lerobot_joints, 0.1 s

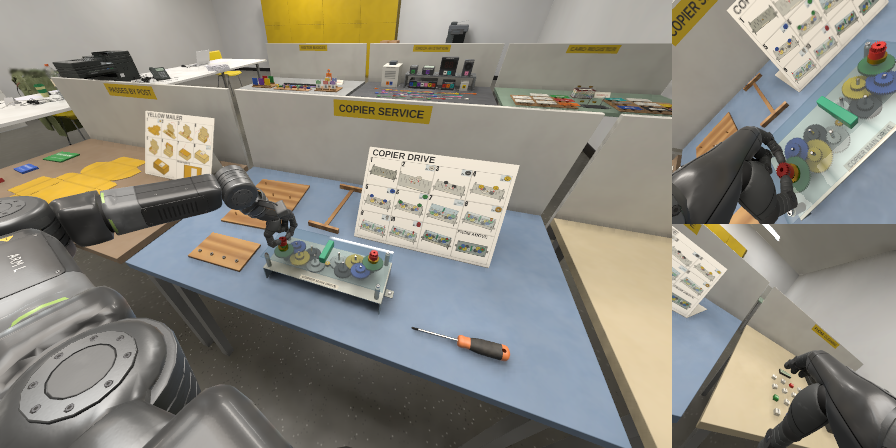R joints -31 64 47 131 58 -53 23, 405 -412 223, 42 2 -91, 91 4 42, 96, tips 15 -12 123, 21 106 124, 4 106 125, -13 107 122, -28 104 102. L joints 84 95 -90 112 76 -57 28, 376 474 117, -16 -3 -99, -98 -10 16, 9, tips 17 -30 106, 19 -63 109, 7 -45 63, -11 -43 56, -22 -42 51. Torso joints 288. Base. Head 37 38. Camera 79 51 589, 60 47 -64, 60 -80 -3
{"right_j1.pos": -31.5, "right_j2.pos": 63.8, "right_j3.pos": 46.6, "right_j4.pos": 131.3, "right_j5.pos": 58.0, "right_j6.pos": -52.6, "right_j7.pos": 22.7, "right_grip.pos": 100, "right_thumb_x.pos": 15.0, "right_thumb_y.pos": -12.1, "right_thumb_z.pos": 123.1, "right_index_x.pos": 21.1, "right_index_y.pos": 105.7, "right_index_z.pos": 124.2, "right_middle_x.pos": 4.0, "right_middle_y.pos": 106.3, "right_middle_z.pos": 125.3, "right_ring_x.pos": -12.5, "right_ring_y.pos": 106.7, "right_ring_z.pos": 121.6, "right_little_x.pos": -28.2, "right_little_y.pos": 104.4, "right_little_z.pos": 102.2, "left_j1.pos": 83.8, "left_j2.pos": 95.5, "left_j3.pos": -89.7, "left_j4.pos": 112.2, "left_j5.pos": 75.6, "left_j6.pos": -56.5, "left_j7.pos": 27.5, "left_grip.pos": 9, "left_thumb_x.pos": 17.5, "left_thumb_y.pos": -30.4, "left_thumb_z.pos": 106.4, "left_index_x.pos": 19.0, "left_index_y.pos": -62.7, "left_index_z.pos": 108.8, "left_middle_x.pos": 6.6, "left_middle_y.pos": -45.4, "left_middle_z.pos": 62.9, "left_ring_x.pos": -10.5, "left_ring_y.pos": -43.0, "left_ring_z.pos": 56.0, "left_little_x.pos": -22.0, "left_little_y.pos": -41.6, "left_little_z.pos": 50.9, "t1.pos": 287.9, "forward.pos": 0.0, "left.pos": 0.0, "turn_left.pos": 0.0, "pan.pos": 37.0, "tilt.pos": 37.9}

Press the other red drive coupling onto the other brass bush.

{"right_j1.pos": -31.5, "right_j2.pos": 63.8, "right_j3.pos": 46.7, "right_j4.pos": 131.3, "right_j5.pos": 58.0, "right_j6.pos": -52.6, "right_j7.pos": 22.7, "right_grip.pos": 100, "right_thumb_x.pos": 14.9, "right_thumb_y.pos": -12.0, "right_thumb_z.pos": 123.1, "right_index_x.pos": 21.1, "right_index_y.pos": 105.6, "right_index_z.pos": 124.3, "right_middle_x.pos": 3.9, "right_middle_y.pos": 106.3, "right_middle_z.pos": 125.3, "right_ring_x.pos": -12.6, "right_ring_y.pos": 106.7, "right_ring_z.pos": 121.6, "right_little_x.pos": -28.2, "right_little_y.pos": 104.3, "right_little_z.pos": 102.2, "left_j1.pos": 83.6, "left_j2.pos": 95.5, "left_j3.pos": -89.9, "left_j4.pos": 112.2, "left_j5.pos": 75.4, "left_j6.pos": -56.2, "left_j7.pos": 27.6, "left_grip.pos": 0, "left_thumb_x.pos": 19.3, "left_thumb_y.pos": -40.6, "left_thumb_z.pos": 101.3, "left_index_x.pos": 20.2, "left_index_y.pos": -48.7, "left_index_z.pos": 101.0, "left_middle_x.pos": 6.6, "left_middle_y.pos": -45.0, "left_middle_z.pos": 63.2, "left_ring_x.pos": -10.7, "left_ring_y.pos": -43.2, "left_ring_z.pos": 55.6, "left_little_x.pos": -21.5, "left_little_y.pos": -41.2, "left_little_z.pos": 51.5, "t1.pos": 287.8, "forward.pos": 0.1, "left.pos": 0.1, "turn_left.pos": 0.0, "pan.pos": 36.9, "tilt.pos": 38.0}
